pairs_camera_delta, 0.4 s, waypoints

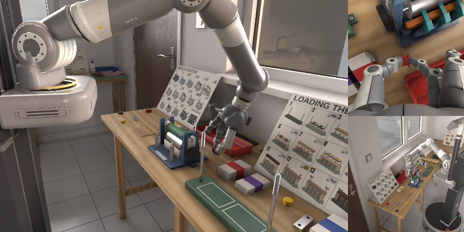R 167 116 945, -37 86 35, -5 -39 92, 14, tips 0 -20 176, 30 107 171, 0 17 177, -30 97 176. Base. Camera 463, 2 -95 -32

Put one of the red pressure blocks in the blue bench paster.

position x=+0 y=-8 z=-3 rotation rx=+0.0 ry=+0.0 rz=+0.1 grip=-14 thumb thumb_x=+0 thumb_y=+8 thumb_z=-3 index index_x=+0 index_y=+1 index_z=+0 middle middle_x=+0 middle_y=-11 middle_z=-4 ring ring_x=+0 ring_y=-2 ring_z=+1 | base forward=+0 left=+0 turn_left=+0.0
